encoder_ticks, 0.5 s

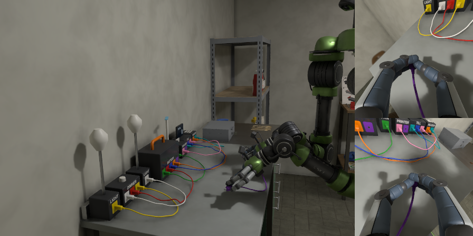R joints -51 -5 128 -42 -86 136, 443 -76 77, 56 -67 -48, -59 -73 34, 0, tips 0 -8 143, 12 -2 142, -12 13 147. L joints -8 -14 137 0 -70 87, 518 248 78, 72 54 -44, 37 -83 -42, 0, tips 0 7 143, 12 1 142, -12 -14 147. Torso joints 565. Base. Camera 538 1239 526, 16 -97 -20, -99 -15 -4
1464,1993,3510,1576,1068,3598,0,0,-8,143,12,-2,142,-12,13,147,1956,1885,3603,2053,1256,3036,0,0,7,143,12,1,142,-12,-14,147,565,0,0,2048

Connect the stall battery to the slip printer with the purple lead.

1755,1959,3545,1890,1249,3293,0,0,21,123,12,-21,129,-12,-22,125,1793,2023,3474,2030,1224,3025,0,0,-9,135,12,9,137,-12,10,135,565,0,0,2048
